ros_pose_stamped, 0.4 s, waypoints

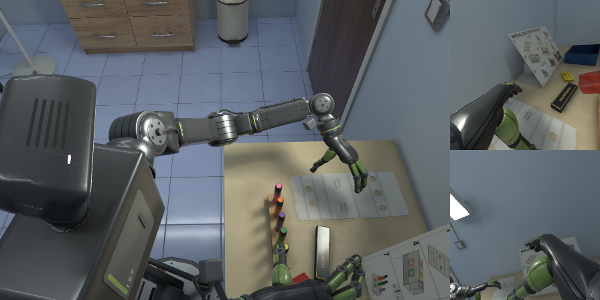R 416 21 434, 27 84 -47, 94 -13 30, 96, tips 15 -12 123, 21 106 124, 4 106 125, -13 107 122, -28 104 102. L 514 377 104, -7 -47 -88, -89 43 -16, 96, tips 15 21 117, 21 -116 117, 4 -119 117, -12 -119 115, -28 -113 96. Base. Camera 326 -175 967, -14 57 -81, 98 20 -3
right_pose: {position: {x: 0.4164, y: 0.0208, z: 0.4337}, orientation: {x: -0.594, y: -0.617, z: -0.463, w: 0.228}}
right_gripper: {position: 0.0960}
right_thumb: {thumb_x: 0.0149, thumb_y: -0.0120, thumb_z: 0.1231}
right_index: {index_x: 0.0211, index_y: 0.1056, index_z: 0.1242}
right_middle: {middle_x: 0.0039, middle_y: 0.1063, middle_z: 0.1253}
right_ring: {ring_x: -0.0125, ring_y: 0.1067, ring_z: 0.1216}
right_little: {little_x: -0.0281, little_y: 0.1043, little_z: 0.1022}
left_pose: {position: {x: 0.5137, y: 0.3767, z: 0.1038}, orientation: {x: 0.500, y: -0.831, z: 0.191, w: 0.154}}
left_gripper: {position: 0.0960}
left_thumb: {thumb_x: 0.0148, thumb_y: 0.0214, thumb_z: 0.1172}
left_index: {index_x: 0.0208, index_y: -0.1163, index_z: 0.1173}
left_middle: {middle_x: 0.0042, middle_y: -0.1185, middle_z: 0.1166}
left_ring: {ring_x: -0.0123, ring_y: -0.1190, ring_z: 0.1145}
left_little: {little_x: -0.0277, little_y: -0.1129, little_z: 0.0960}
base: {forward: 0.0000, left: 0.0000, turn_left: 0.000}

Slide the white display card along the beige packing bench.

right_pose: {position: {x: 0.4155, y: 0.0208, z: 0.4342}, orientation: {x: -0.593, y: -0.617, z: -0.464, w: 0.228}}
left_pose: {position: {x: 0.5365, y: 0.3741, z: 0.0746}, orientation: {x: 0.482, y: -0.856, z: 0.112, w: 0.152}}
left_thumb: {thumb_x: 0.0148, thumb_y: 0.0244, thumb_z: 0.1162}
left_index: {index_x: 0.0207, index_y: -0.1173, index_z: 0.1173}
left_middle: {middle_x: 0.0043, middle_y: -0.1185, middle_z: 0.1176}
left_ring: {ring_x: -0.0124, ring_y: -0.1189, ring_z: 0.1146}
left_little: {little_x: -0.0278, little_y: -0.1159, little_z: 0.0933}
